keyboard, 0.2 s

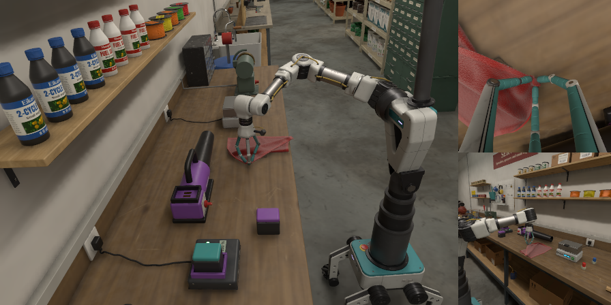R 9 848 1267, 0 100 0, -86 0 -52, 16, tips 0 -14 199, 11 6 200, -13 9 199. Base. Camera 861, -5 53 85, 100 10 0

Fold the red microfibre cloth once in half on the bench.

> w2 x7 thumb 0 4 -1 index -3 -2 -1 middle 2 -1 -1
